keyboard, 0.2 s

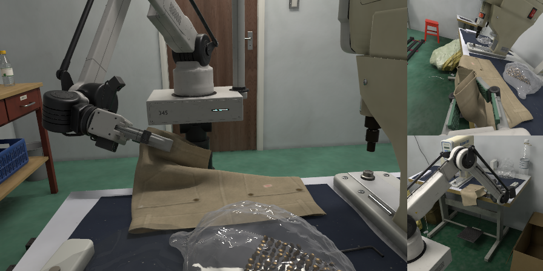R -81 205 632, 93 27 -24, -9 -46 -88, 3. Base. Camera 1036, -1 28 96, 100 4 0

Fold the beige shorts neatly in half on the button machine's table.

> d3 r16 s23 i17 e5 l3 x3
